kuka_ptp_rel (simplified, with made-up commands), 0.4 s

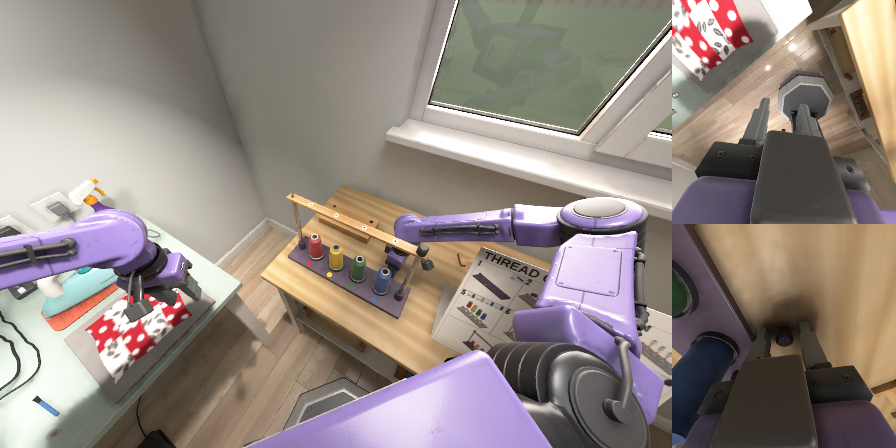R joints 105 66 42 109 -78 -66 27, 431 -336 15, 0 0 -100, 56 -83 0, 44. L joints 153 41 25 123 -38 -70 61, 420 228 226, 0 0 -100, -9 -100 0, 40. Torso joints 744. Base. Camera 124 -24 697, 62 -21 -76, -31 -95 0

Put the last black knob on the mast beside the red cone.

R: PTP_REL {A1 -0.07, A2 -0.09, A3 0.02, A4 -0.09, A5 0.04, A6 0.04, A7 -0.06}
R: GRIP(12.6)
